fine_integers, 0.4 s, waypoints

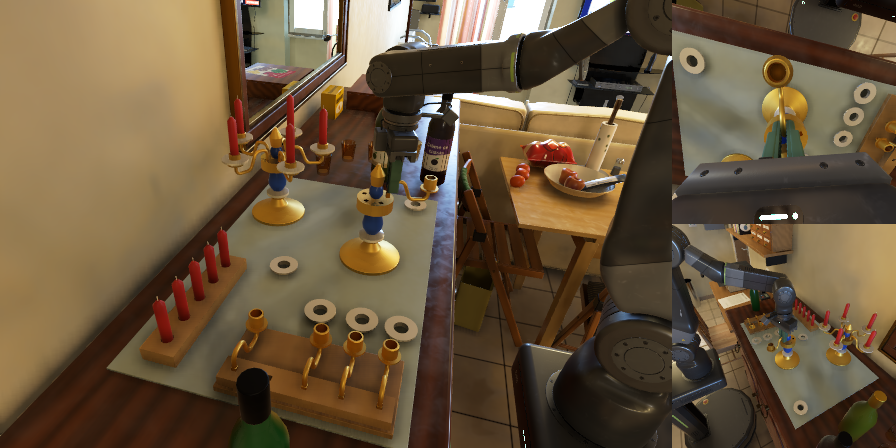R 465 -229 181, 0 0 -100, -30 96 0, 7. Base. Camera 408 521 563, 18 -82 -54, -97 -25 4
46507,-22855,18106,4711,-31058,-61,677,0,0,0

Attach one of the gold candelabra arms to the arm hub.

46481,-22821,17309,4711,-31061,-56,32,0,-1,0
